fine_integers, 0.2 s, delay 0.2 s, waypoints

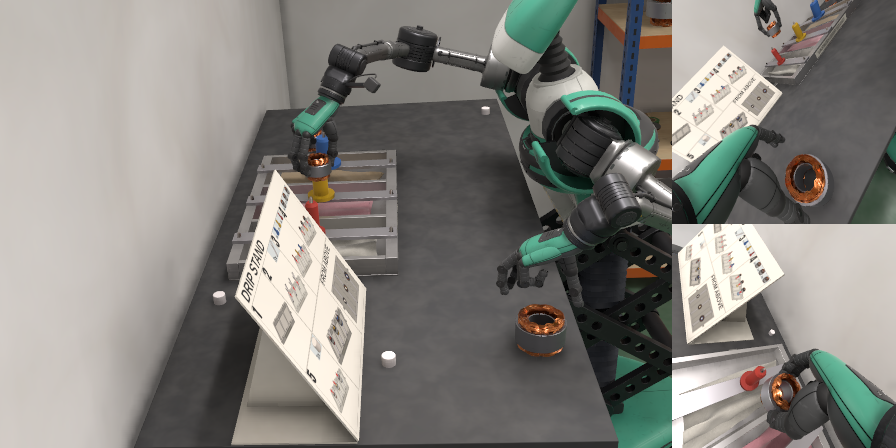R 603 95 183, 0 1 -100, 81 59 1, 47, tips 16 17 124, 24 80 125, 6 79 125, -10 43 56, -22 42 51. L 238 515 107, 1 0 -100, -87 49 -1, 96, tips 15 12 123, 24 -104 125, 6 -106 125, -10 -41 66, -22 -39 60. Base. Camera 539 1632 845, 2 -89 -46, -100 1 -7
60309,9515,18268,14266,27984,141,4724,1602,1712,12439,2395,7961,12540,646,7912,12491,-1014,4269,5603,-2191,4179,5099,23841,51515,10702,-15868,27026,-111,9600,1482,1240,12288,2373,-10448,12475,630,-10604,12526,-1019,-4061,6604,-2166,-3866,5988,0,0,0

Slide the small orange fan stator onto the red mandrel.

61458,13446,17881,14251,27943,242,3351,1837,5349,11240,2260,6082,12163,620,6242,12006,-1061,4220,5650,-2125,4092,5164,23800,51481,10750,-15861,27024,-128,9559,1490,1074,12401,2395,-10511,12422,625,-10545,12518,-1021,-4067,6608,-2140,-3859,5988,-3,-69,7
